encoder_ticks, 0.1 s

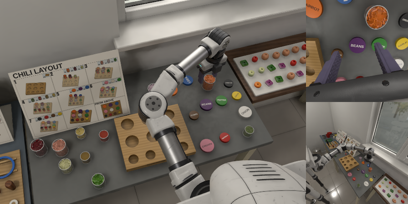R joints -14 102 86 80 78 97 103, 762 -262 151, 0 0 -100, 18 -98 0, 63. Torso joints 567. Base. Camera 109 241 1165, 50 -20 -84, -33 -94 3
1888,3214,3024,2953,2939,3147,3218,63,567,0,0,2048

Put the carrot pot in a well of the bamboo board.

1962,3182,3063,2851,2974,3117,3227,63,567,0,0,2048
